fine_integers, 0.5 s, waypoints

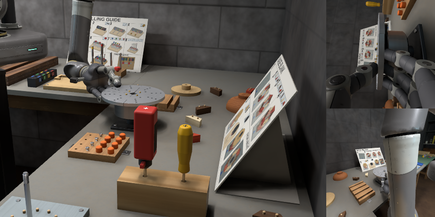R 341 298 107, 98 -20 -5, -5 2 -100, 4, tips 0 -15 176, 30 12 177, 0 13 178, -30 13 178. Camera 1241 -630 478, -57 76 -33, 80 61 3
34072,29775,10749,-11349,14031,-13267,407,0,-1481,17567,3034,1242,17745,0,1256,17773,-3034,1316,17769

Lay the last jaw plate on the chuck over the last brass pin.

34169,29755,10757,-11345,14023,-13269,1984,0,-2334,17608,3034,2081,17772,0,2235,17761,-3034,2150,17794
